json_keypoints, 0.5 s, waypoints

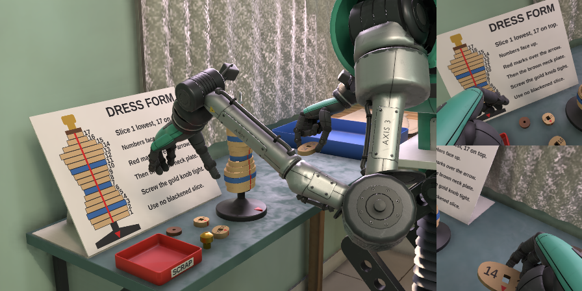R 369 -140 112, 0 37 -93, 99 10 4, 21, tips 15 21 124, 15 71 125, 7 43 67, -9 40 59, -21 40 54. L 372 312 173, 1 -38 -92, -100 -1 0, 96, tips 15 12 123, 21 -106 124, 4 -106 125, -13 -107 122, -28 -104 102. Camera -295 1054 496, 60 -75 -27, -78 -62 -2
{"right": {"points": [369.3, -183.8, 223.7, 348.7, -141.6, 111.3, 389.9, -137.4, 113.0], "thumb": [15.2, 20.8, 124.2], "index": [15.1, 71.2, 125.3], "middle": [6.7, 43.4, 66.8], "ring": [-9.4, 39.9, 59.5], "little": [-21.2, 40.0, 53.6]}, "left": {"points": [371.4, 358.2, 283.8, 314.1, 311.5, 172.9, 430.0, 312.5, 173.2], "thumb": [15.1, 12.0, 123.1], "index": [21.1, -105.7, 124.2], "middle": [4.0, -106.2, 125.3], "ring": [-12.5, -106.9, 121.5], "little": [-28.1, -104.4, 102.2]}}

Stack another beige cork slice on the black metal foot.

{"right": {"points": [386.3, -92.1, 318.8, 377.1, -48.3, 206.7, 403.8, -47.0, 208.2], "thumb": [16.1, 32.9, 122.2], "index": [16.4, 59.2, 123.3], "middle": [6.7, 44.4, 62.9], "ring": [-9.6, 41.6, 56.3], "little": [-21.2, 41.0, 51.6]}, "left": {"points": [371.5, 358.2, 283.7, 314.2, 311.5, 172.9, 430.2, 312.5, 173.1]}}
